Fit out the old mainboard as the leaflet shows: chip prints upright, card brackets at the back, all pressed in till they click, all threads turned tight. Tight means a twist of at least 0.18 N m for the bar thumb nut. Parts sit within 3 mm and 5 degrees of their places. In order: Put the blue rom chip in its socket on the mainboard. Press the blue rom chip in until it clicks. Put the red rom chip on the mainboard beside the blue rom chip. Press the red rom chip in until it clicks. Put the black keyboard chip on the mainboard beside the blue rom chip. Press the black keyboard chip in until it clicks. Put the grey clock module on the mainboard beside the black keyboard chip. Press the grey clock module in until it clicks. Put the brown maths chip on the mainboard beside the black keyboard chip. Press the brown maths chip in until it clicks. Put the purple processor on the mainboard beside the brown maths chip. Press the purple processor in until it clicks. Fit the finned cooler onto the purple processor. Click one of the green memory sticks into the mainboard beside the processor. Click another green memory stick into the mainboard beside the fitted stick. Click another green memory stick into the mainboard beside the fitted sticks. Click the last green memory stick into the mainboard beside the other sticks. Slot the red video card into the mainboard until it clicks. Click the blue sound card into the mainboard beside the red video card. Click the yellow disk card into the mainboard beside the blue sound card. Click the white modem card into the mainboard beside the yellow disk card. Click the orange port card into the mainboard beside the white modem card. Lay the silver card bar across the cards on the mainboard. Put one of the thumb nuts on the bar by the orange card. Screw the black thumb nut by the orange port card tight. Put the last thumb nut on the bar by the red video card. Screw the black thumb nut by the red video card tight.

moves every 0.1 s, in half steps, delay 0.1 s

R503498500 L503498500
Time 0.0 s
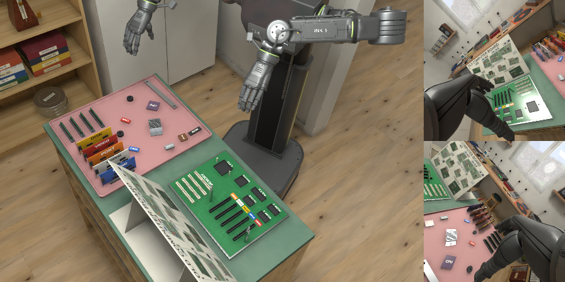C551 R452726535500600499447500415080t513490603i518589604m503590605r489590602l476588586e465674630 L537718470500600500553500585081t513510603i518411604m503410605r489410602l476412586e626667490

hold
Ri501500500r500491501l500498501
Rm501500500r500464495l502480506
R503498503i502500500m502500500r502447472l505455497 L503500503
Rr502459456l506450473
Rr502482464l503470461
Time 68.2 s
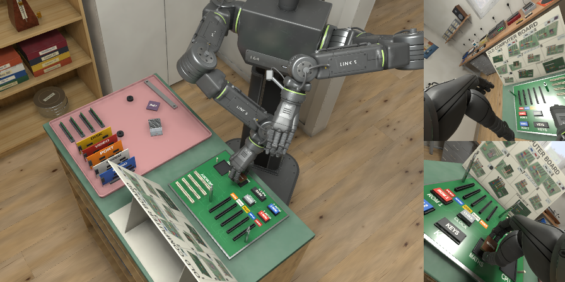C551 R537790447500600501421500438027t513519605i520558605m506558605r492535551l482534546e498706491 L552718432500600500537500593081t513510603i518411604m503410605r489410602l476412586e635667467

hold
hold
hold
R501504502500496500500
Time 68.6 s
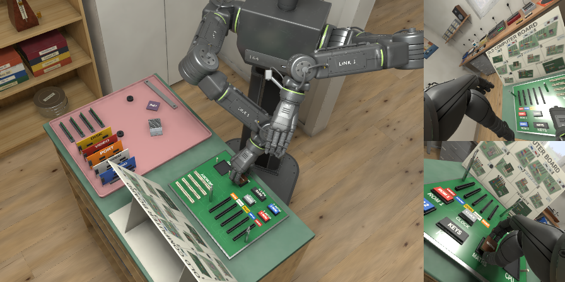C551 R538791448500600500421500439027t513519605i520558605m506558605r492535551l482534546e499707491 L551718432500600500537500593081t513510603i518411604m503410605r489410602l476412586e635667467

R500508503501494502500
R500512503e497518500
R500512503
R500508503500498500500
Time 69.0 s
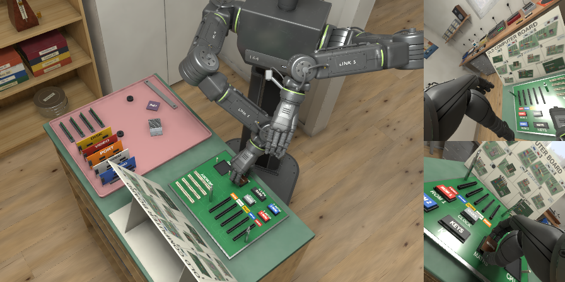C551 R538793448499600501423500437027t513519605i520558605m506558605r492535551l482534546e499708490 L551718432500600500537500593081t513510603i518411604m503410605r489410602l476412586e635667467

hold
hold
hold
Rt500505499i499499500m500497499
Rt500502500i500499500m500499500
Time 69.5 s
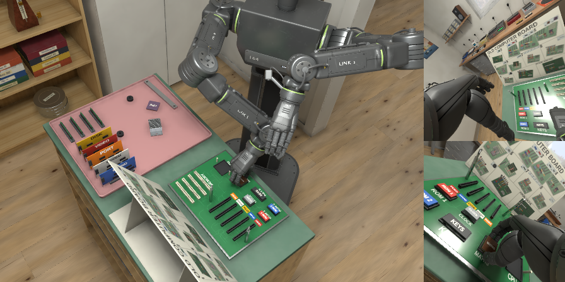C551 R538793448499600501423500436027t513519605i520558605m506558605r492535551l482534546e499709491 L551718432500600500537500593081t513510603i518411604m503410605r489410602l476412586e635667467

Rt500499500i500501500m500501500
Rt500498500m500501500
Rt500498500i500502500m500502500
Rt500498500i500502500m500502500
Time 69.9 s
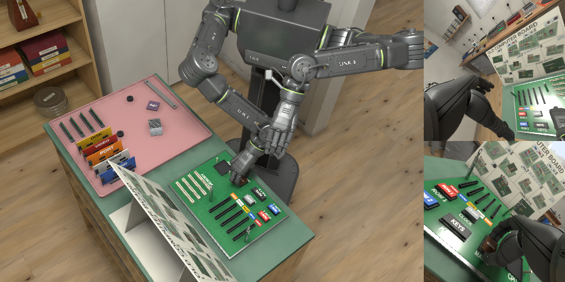C551 R538793448499600501423500436030t513517605i520559605m506559605r492535551l482534546e499709491 L551718432500600500537500593081t513510603i518411604m503410605r489410602l476412586e635667467

Rm500502500
Rm500502500r500500502l500500501
Rt500501500r500499503l500499502
R500492503t500501500i500501500r500499504l500499503
R500486503t500504500i500498501m500496500l500499503
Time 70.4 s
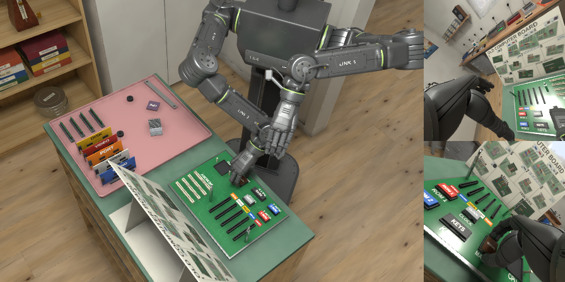C551 R538793448499600501423500436033t513516605i520561605m506562606r492534553l482533548e499709491 L551718432500600500537500593081t513510603i518411604m503410605r489410602l476412586e635667467

R500482503499504498500t500506500i500492501m500494500e503482500
R501484504499506498500t500506500i500492500m500494500
Rt500505500i500493500m500494500
Rt500505500i500499500m500495500
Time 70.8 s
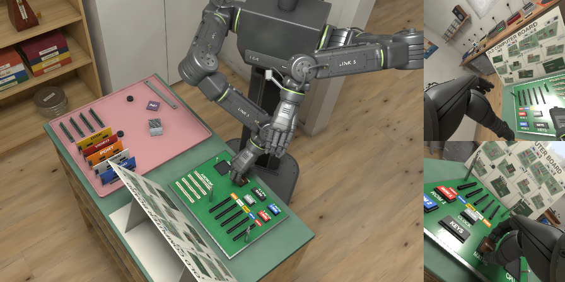C551 R538791448500600501422500438021t513522605i520555606m506556606r492534555l482532550e499707491 L551718432500600500537500593081t513510603i518411604m503410605r489410602l476412586e635667467

R500498503t500501499i500498499m500499499
R500502503t501517494i498490496m499491496r500500499l500501499
R500504503t500502500i500498500m500499500r500500501l500501500
R500508503t501507498i499497499m500496499r499500500l500500499
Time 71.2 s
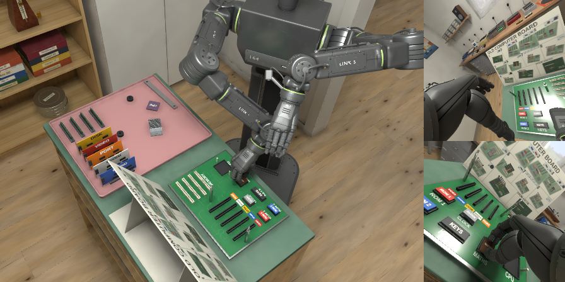C551 R538791448500600501421500438003t513532602i519548604m505549603r492534555l482533549e499707490 L551718432500600500537500593081t513510603i518411604m503410605r489410602l476412586e635667467

R498510501t502515494i499493497m500493497r500500498l500500498
R498514501499500498500t499495502i501503501m500502501r500501500l500500501
R500514503i501506502r500500501
R500516503t499490503i502508503l500500501
